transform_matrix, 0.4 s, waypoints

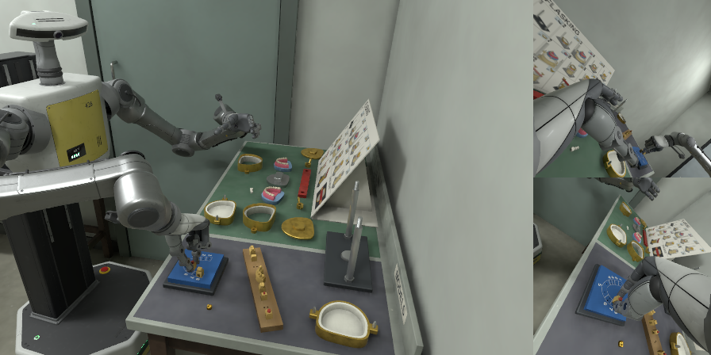R 650 -323 58, 17 -2 -98, 16 99 1, 2, tips 16 37 134, 17 61 135, 7 48 68, -11 47 60. L 570 162 193, 3 -100 -2, -99 -2 -17, 104, tips 9 10 133, 25 -112 135, 7 -113 135, -11 -113 131. Camera 952 -893 587, -22 87 -45, 96 27 4
right matrix: -0.972 0.156 0.173 0.650 0.154 0.988 -0.020 -0.323 -0.175 0.007 -0.985 0.058; gripper: 0.002; thumb: 0.016 0.037 0.134; index: 0.017 0.061 0.135; middle: 0.007 0.048 0.068; ring: -0.011 0.047 0.060
left matrix: -0.170 -0.985 0.027 0.570 -0.023 -0.023 -0.999 0.162 0.985 -0.170 -0.018 0.193; gripper: 0.104; thumb: 0.009 0.010 0.133; index: 0.025 -0.112 0.135; middle: 0.007 -0.113 0.135; ring: -0.011 -0.113 0.131

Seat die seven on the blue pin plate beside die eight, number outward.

right matrix: -0.968 0.171 0.183 0.655 0.172 0.985 -0.013 -0.323 -0.183 0.019 -0.983 0.055; gripper: 0.000; thumb: 0.017 0.047 0.131; index: 0.019 0.052 0.132
left matrix: -0.170 -0.985 0.027 0.570 -0.022 -0.023 -0.999 0.161 0.985 -0.170 -0.018 0.193
